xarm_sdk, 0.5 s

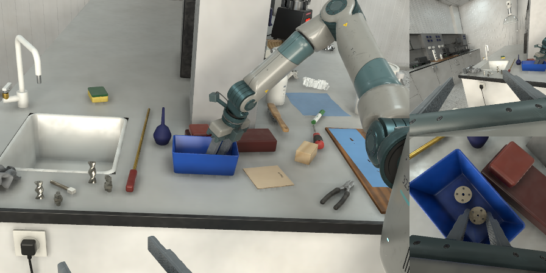R 415 -677 22, 23 -26 -94, -75 -66 0, 42. L 634 99 265, 48 -87 -7, -88 -48 -1, 128. Camera 558 683 752, -7 -90 -43, -100 4 7
right.set_servo_cartesian([415.4, -676.8, 21.7, -180.0, -20.4, -49.0])
right.set_gripper_position(281)
left.set_servo_cartesian([634.1, 98.7, 265.2, -175.9, -85.8, -65.4])
left.set_gripper_position(850)

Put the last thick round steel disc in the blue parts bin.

right.set_servo_cartesian([415.8, -677.0, 21.1, -180.0, -20.5, -49.0])
right.set_gripper_position(387)
left.set_servo_cartesian([634.2, 98.9, 265.0, -175.8, -85.9, -65.5])
